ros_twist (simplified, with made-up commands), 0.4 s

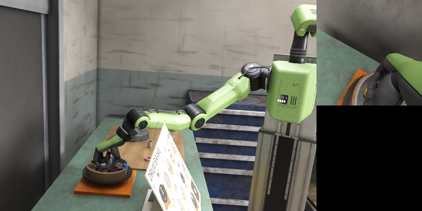R 668 -503 898, 14 7 -99, 51 -86 1, 0, tips 17 40 104, 20 51 106, 7 43 68, -10 40 60. Base. Camera 1442 153 1380, -84 -49 -22, -51 86 6

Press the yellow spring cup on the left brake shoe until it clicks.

twist: {linear: {x: 0.000, y: -0.001, z: 0.095}, angular: {x: 0.00, y: 0.01, z: -0.04}}
gripper: {position: 0.000}
thumb: {thumb_x: 0.000, thumb_y: -0.006, thumb_z: 0.001}
index: {index_x: -0.001, index_y: 0.005, index_z: 0.002}
middle: {middle_x: 0.000, middle_y: 0.000, middle_z: -0.005}
ring: {ring_x: 0.000, ring_y: 0.001, ring_z: -0.004}
cmd_vel: {linear: {x: 0.000, y: 0.000}, angular: {z: 0.000}}
